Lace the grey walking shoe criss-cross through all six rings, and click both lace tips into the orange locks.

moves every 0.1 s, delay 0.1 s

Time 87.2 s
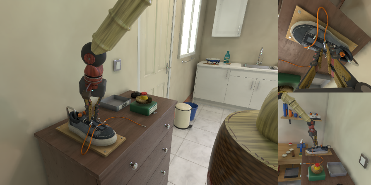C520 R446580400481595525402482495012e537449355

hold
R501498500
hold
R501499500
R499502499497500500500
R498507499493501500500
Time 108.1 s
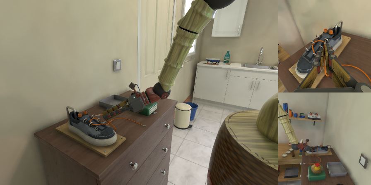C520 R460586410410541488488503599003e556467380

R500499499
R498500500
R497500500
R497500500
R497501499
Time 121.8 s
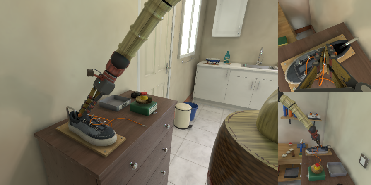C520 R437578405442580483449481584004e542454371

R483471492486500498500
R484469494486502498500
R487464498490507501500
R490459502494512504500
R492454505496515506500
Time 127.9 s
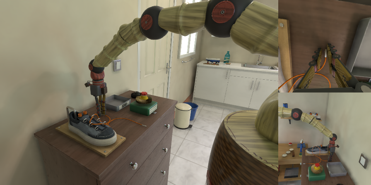C520 R439607458500600500538500593016e513489400

hold
hold
hold
R501479498500496500503
R503462498500488500503
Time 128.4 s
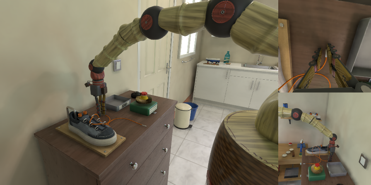C520 R439606458500600500537500593016e513489400

R509455495500473501503
R519467490500459500503
R527480487500451500503
R531489486499449500503
R534496484499449499503
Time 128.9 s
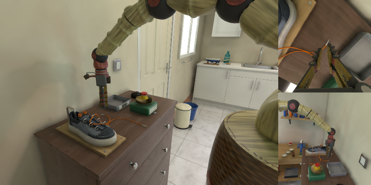C520 R447591455499600501478499598017e519472396

R534497483499449500500
R534496483500449500500
R534496483500449500500
R534496484500449499500
R534497484499449499500
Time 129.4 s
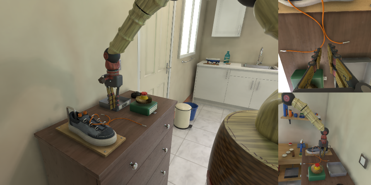C520 R464591447499600501410499545019e528458392

R534497484499449500500
R534497484499449500500
R534496483500449500500
R534497483500449499500
R534498483500449499500
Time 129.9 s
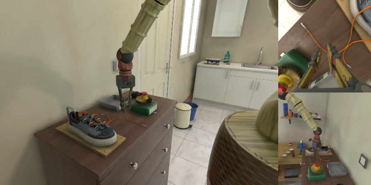C520 R479590440499600500406499467019e536449388

R533502484499451499500
R528514487499463500500
R522526490499478500500
R512522494500491500500
R504509497
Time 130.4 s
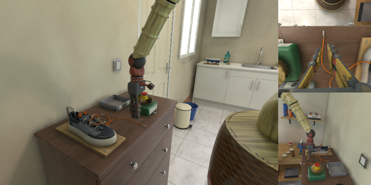C520 R495597434500600500451499413019e542446387

hold
hold
R502497498500500500500
hold
hold
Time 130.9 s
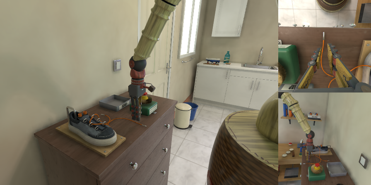C520 R495598433500600500452500413019e542447388

R502510501500509500500
R504520502500517500500
R505524501500515500500
R503518501
R502509499
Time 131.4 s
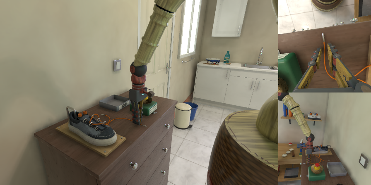C520 R496606435500600500438500422019e540451391

hold
R501502498500500499497
hold
hold
R502502498500500500509
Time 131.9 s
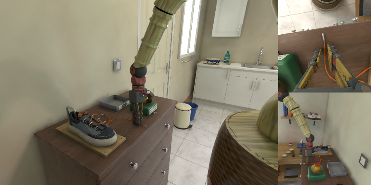C520 R496607435500600500437500422019e539453391

hold
hold
hold
R501502498
hold
hold
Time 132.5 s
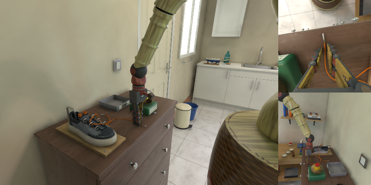C520 R496607435500600500437500422017e539453391

R502503497
R502505497500500500491
R502505497500500500491
R502505497500500499491
Re500508500
R503505497499500499493
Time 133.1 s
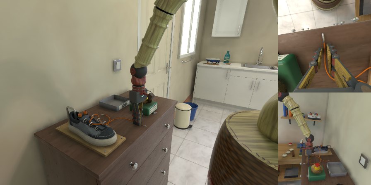C520 R496607435499600501437500422014e539453391

R504504499499500500493
hold
R504503499500500499500
hold
hold
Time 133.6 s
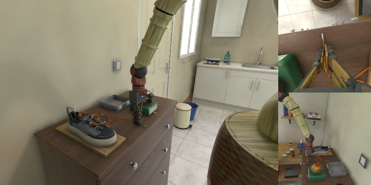C520 R496607434499600500437500422003e540453391

hold
hold
R506481497
R507459495500499499500
R501441492500493500500
R495440484500487500500
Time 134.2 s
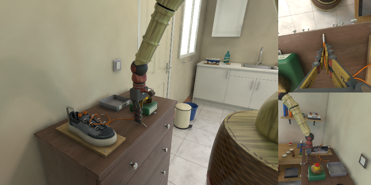C520 R497604434500600500437500422003e542448388

R485446478500479500500
R478456474499474499500
R472464471499471499500
R470468470499470500500
R470468468499470500500
